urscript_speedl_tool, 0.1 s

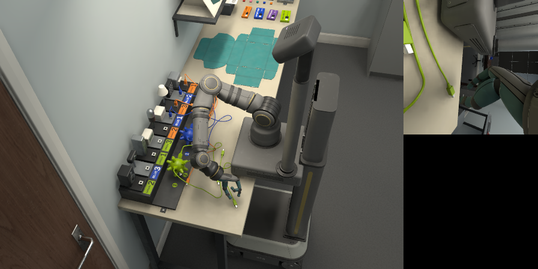R 37 1437 865, 16 80 -58, 96 0 28, 13, tips 13 21 105, 13 58 106, 6 37 63. Base. Camera 1491, -5 77 64, 100 7 0

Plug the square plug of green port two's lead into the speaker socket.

speedl(in_tool([0.055, -0.007, 0.083, 0.00, 0.00, 0.00]), a=5)
rq_move(210)
set_thumb([0.000, 0.000, 0.000])
set_index([0.000, 0.000, 0.000])
set_middle([0.000, 0.000, 0.000])
set_base([0.000, 0.000, 0.00])
